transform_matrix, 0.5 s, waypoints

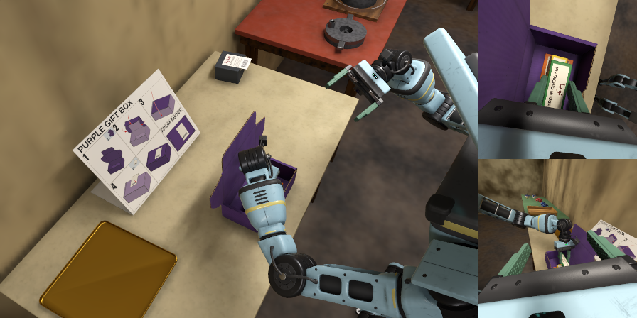R 473 -90 401, 20 97 -14, 92 -14 37, 110. L 594 92 124, 8 -41 -91, -98 -21 1, 39. Base. Camera 231 662 1107, 38 -47 -80, -77 -63 0
right matrix: -0.343 0.918 0.201 0.473 0.204 -0.136 0.969 -0.090 0.917 0.373 -0.141 0.401; gripper: 0.110
left matrix: 0.192 -0.978 0.082 0.594 -0.890 -0.209 -0.406 0.092 0.414 0.005 -0.910 0.124; gripper: 0.039
base: 0.000 0.000 0.000

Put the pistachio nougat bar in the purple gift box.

right matrix: -0.343 0.918 0.201 0.473 0.204 -0.136 0.970 -0.090 0.917 0.374 -0.140 0.401
left matrix: 0.186 -0.979 0.084 0.603 -0.892 -0.204 -0.403 0.069 0.412 0.000 -0.911 0.107; gripper: 0.034
